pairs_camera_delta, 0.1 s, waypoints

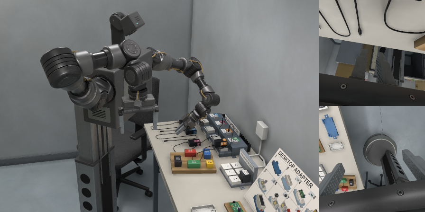R -75 79 1324, -1 90 43, -96 10 -24, 110. L 107 154 2202, -71 66 24, 10 43 -90, 19. Base. Camera 1179, 1 -90 -43

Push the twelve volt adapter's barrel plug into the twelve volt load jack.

R: position x=-2 y=+1 z=-1 rotation rx=+0.2 ry=-0.1 rz=+0.0 | L: position x=+0 y=+0 z=-1 rotation rx=+0.0 ry=+0.0 rz=-0.1 | base forward=+0 left=+0 turn_left=+6.0
